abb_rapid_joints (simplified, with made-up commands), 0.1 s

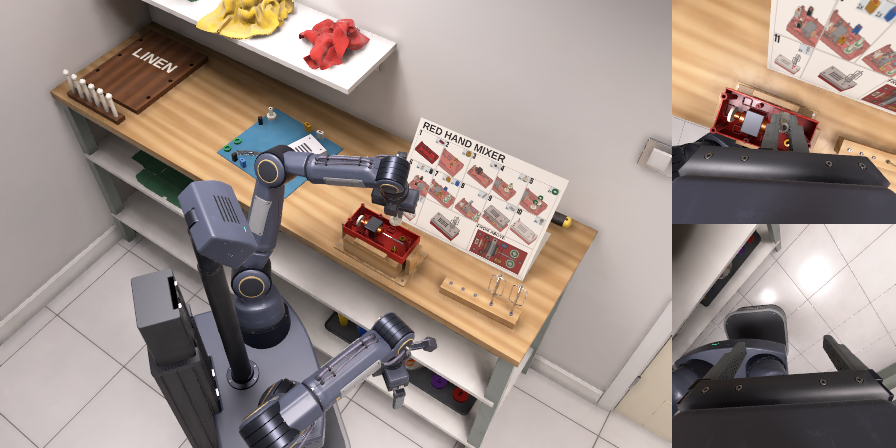R joints -41 -12 -21 108 -23 91 23, 296 -242 67, 0 0 -100, -1 -100 0, 110. L joints -9 22 35 69 -46 106 87, 459 154 161, 18 24 -96, 80 -60 0, 12. Torso joints 298. Base. Camera 17 -838 1484, 17 60 -79, 95 -30 -2
T_ROB_R: MoveAbsJ [-41.1,-12.4,-20.6,107.6,-22.8,91.4,22.5], v10, fine, tool0;
T_ROB_R: g_MoveTo 110.0;
T_ROB_L: MoveAbsJ [-9.3,21.9,34.5,68.8,-45.7,105.6,86.7], v10, fine, tool0;
T_ROB_L: g_MoveTo 11.8;
Set_torso [297.5];
Set_base [0.0,0.0,0.0];

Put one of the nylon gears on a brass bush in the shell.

T_ROB_R: MoveAbsJ [-41.1,-12.4,-20.6,107.6,-22.8,91.3,22.5], v10, fine, tool0;
T_ROB_L: MoveAbsJ [-11.5,25.7,34.9,68.6,-46.9,104.3,89.8], v300, fine, tool0;
T_ROB_L: g_MoveTo 9.1;
